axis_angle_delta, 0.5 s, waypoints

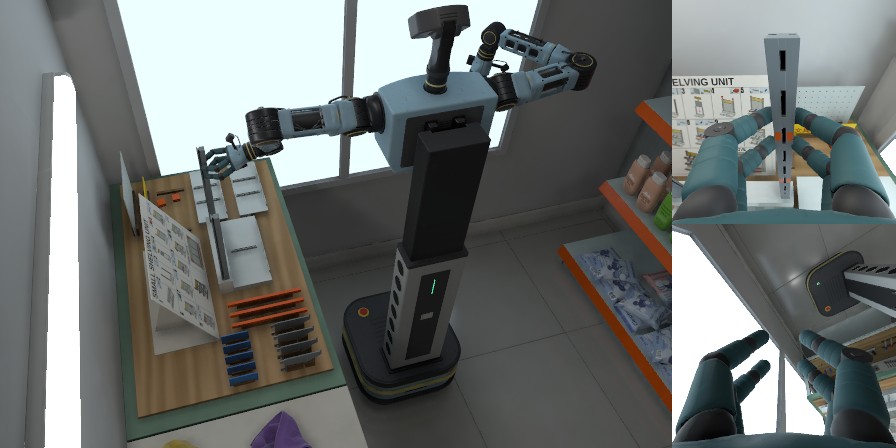R 357 -313 345, 6 12 -99, -87 50 1, 30, tips 19 -23 131, 19 24 131, -19 23 131, -19 -24 131. L 227 667 302, 0 96 -27, 100 0 -2, 13, tips 18 14 130, 19 -15 130, -19 -14 130, -19 15 130. Base. Camera -1281 715 1611, 65 -21 -73, -29 -96 2

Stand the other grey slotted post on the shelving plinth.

right position: 0.0 0.0 0.0; rotation: 0.21 -0.98 0.03 0.1; gripper: 3.1; thumb: 0.0 0.0 0.0; index: 0.0 0.0 0.0; middle: 0.0 0.0 0.0; ring: 0.0 0.0 0.0
left position: 0.0 0.0 -1.4; rotation: -0.40 0.91 -0.07 0.1; gripper: 0.0; thumb: 0.0 -2.4 -1.2; index: 0.1 3.9 -2.7; middle: 0.1 4.0 -2.9; ring: 0.1 -3.8 -2.7
base: 0.0 0.0 0.0
